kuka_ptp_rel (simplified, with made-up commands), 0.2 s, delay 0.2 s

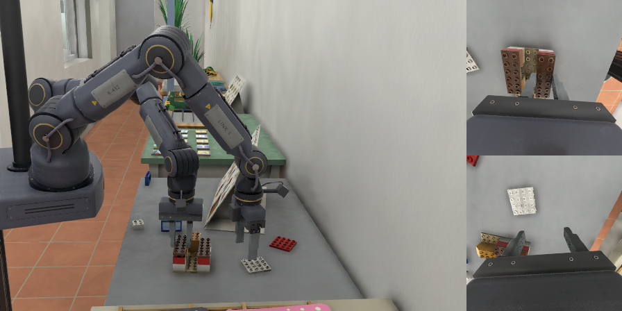R joints 29 45 -3 88 -24 39 -9, 464 -439 98, 0 0 -100, -8 -100 0, 78. L joints -48 93 22 53 -42 60 -34, 337 -305 64, 0 0 -100, -92 40 0, 31. Torso joints 589. Base. Camera 16 -1290 619, 41 87 -29, 91 -41 4

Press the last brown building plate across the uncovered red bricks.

R: PTP_REL {A1 0.07, A2 0.10, A3 0.05, A4 -0.19, A5 0.04, A6 0.11, A7 -0.08}
L: PTP_REL {A1 -0.04, A2 0.98, A3 -0.14, A4 -0.83, A5 -0.04, A6 -0.24, A7 -0.22}
L: GRIP(0.0)
